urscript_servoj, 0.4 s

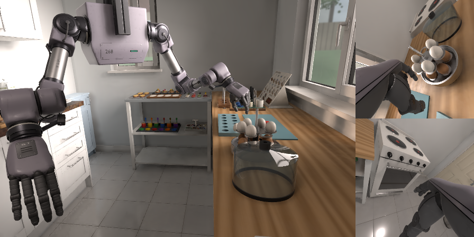R joints 22 23 85 23 -71 -2, 592 -424 986, 0 0 -100, 100 0 0, 96, tips 15 -12 123, 26 105 124, 5 106 125, -16 106 122, -40 102 103. L joints -10 32 121 8 -71 11, 441 433 1012, 6 30 -95, -100 1 -6, 33, tips 15 -13 124, 23 -80 126, 5 -44 74, -11 -40 66, -27 -38 59. Torso joints 575. Base. Camera 1103 -439 1276, -78 57 -27, 60 80 -4
servoj([0.3845, 0.3959, 1.4902, 0.4053, -1.2353, -0.0331]) # right
rq_move(0) # right
set_thumb([0.015, -0.012, 0.123]) # right
set_index([0.026, 0.105, 0.124]) # right
set_middle([0.005, 0.106, 0.125]) # right
set_ring([-0.016, 0.106, 0.122]) # right
set_little([-0.040, 0.102, 0.103]) # right
servoj([-0.1658, 0.5557, 2.1134, 0.1310, -1.2445, 0.1876]) # left
rq_move(166) # left
set_thumb([0.015, -0.013, 0.124]) # left
set_index([0.023, -0.080, 0.126]) # left
set_middle([0.005, -0.044, 0.074]) # left
set_ring([-0.011, -0.040, 0.066]) # left
set_little([-0.027, -0.038, 0.059]) # left
set_torso([0.575])
set_base([0.000, 0.000, 0.0000])

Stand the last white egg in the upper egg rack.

servoj([-0.3369, 0.6579, 2.0752, 0.0644, -1.0961, 0.3719]) # left
rq_move(167) # left
set_thumb([0.015, -0.014, 0.124]) # left
set_index([0.024, -0.080, 0.126]) # left
set_ring([-0.012, -0.041, 0.065]) # left
